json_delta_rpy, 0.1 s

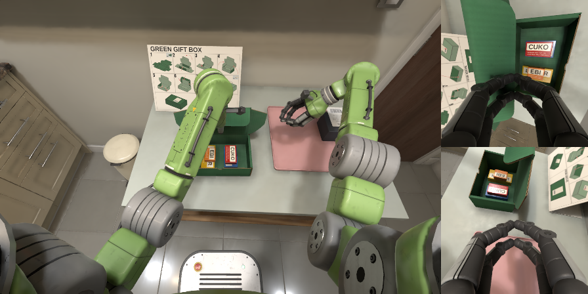R 601 -249 185, 7 62 -78, 98 11 18, 0, tips 19 -6 147, 18 6 147, -18 5 147, -18 -7 147. L 554 17 209, 35 0 -94, -94 1 -35, 0, tips 19 4 147, 18 -7 146, -18 -5 147, -18 6 147. Base. Head 0 57. Camera 102 -2 768, 54 0 -84, 0 -100 0

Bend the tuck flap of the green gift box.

{"right": {"position": {"x": 1.8, "y": -0.1, "z": 0.6}, "rotation": {"roll": 0.7, "pitch": 0.2, "yaw": -0.8}, "index": {"index_x": 0.0, "index_y": 1.1, "index_z": -0.3}}, "left": {"position": {"x": -3.1, "y": -0.3, "z": 10.9}}}
